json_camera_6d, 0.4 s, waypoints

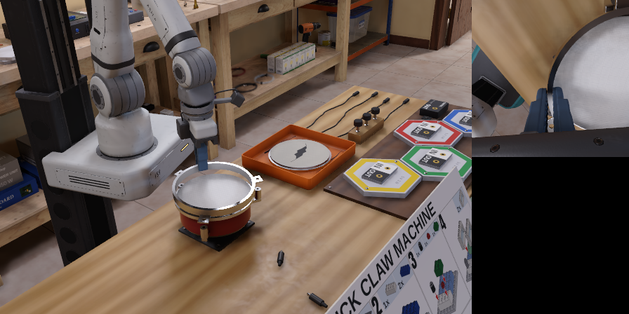R -75 14 1131, 3 85 53, 35 48 -80, 6. Base. Camera 673, -5 -88 -48
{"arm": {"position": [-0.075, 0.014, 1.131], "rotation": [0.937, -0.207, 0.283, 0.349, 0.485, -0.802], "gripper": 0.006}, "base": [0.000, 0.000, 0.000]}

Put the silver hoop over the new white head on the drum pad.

{"arm": {"position": [-0.076, 0.023, 1.139], "rotation": [0.937, -0.205, 0.283, 0.347, 0.447, -0.824], "gripper": 0.000}, "base": [0.000, 0.000, 0.000]}
